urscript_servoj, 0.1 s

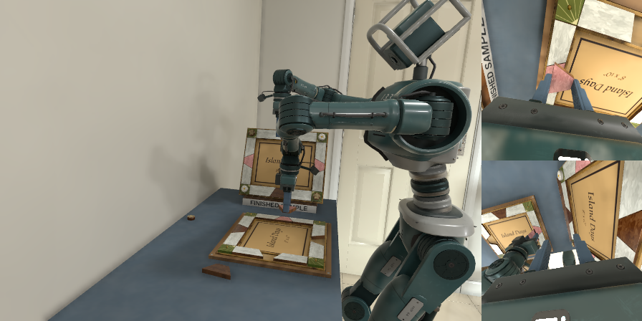R joints 99 40 -82 99 -81 103 61, 458 -167 308, 0 0 -100, -1 -100 0, 44. L joints 90 13 -113 99 -95 65 -92, 396 -1 73, 2 -4 -100, -3 100 -4, 39. Torso joints 429. Base. Camera 278 1117 430, 25 -95 -18, -97 -26 4
servoj([1.7285, 0.6926, -1.4259, 1.7241, -1.4077, 1.7927, 1.0646]) # right
rq_move(153) # right
servoj([1.5727, 0.2304, -1.9709, 1.7296, -1.6511, 1.1349, -1.5974]) # left
rq_move(165) # left
set_torso([0.429])
set_base([0.000, 0.000, 0.0000])

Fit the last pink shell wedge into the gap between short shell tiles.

servoj([1.7281, 0.6916, -1.4267, 1.7241, -1.4088, 1.7925, 1.0654]) # right
servoj([1.5992, 0.4240, -2.0010, 1.8464, -1.6641, 1.1025, -1.6878]) # left
rq_move(186) # left
